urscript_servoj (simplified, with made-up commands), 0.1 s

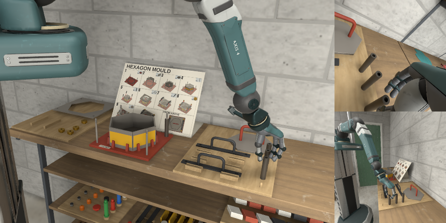R joints 3 82 73 -12 0, 697 -18 93, 0 0 -100, 100 -6 0, 30, tips 15 25 125, 21 69 125, 4 69 126. Torso joints 965. Base. Camera 89 -681 553, 34 87 -35, 94 -35 3
servoj([0.0531, 1.4325, 1.2781, -0.2150, 0.0044])
rq_move(176)
set_thumb([0.015, 0.025, 0.125])
set_index([0.021, 0.069, 0.125])
set_middle([0.004, 0.069, 0.126])
set_torso([0.965])
set_base([0.000, 0.000, 0.0000])

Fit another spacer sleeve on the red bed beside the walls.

servoj([0.0514, 1.4994, 1.2133, -0.2189, 0.0057])
set_thumb([0.015, 0.024, 0.125])
set_middle([0.004, 0.070, 0.126])
set_base([0.000, 0.000, 0.0001])
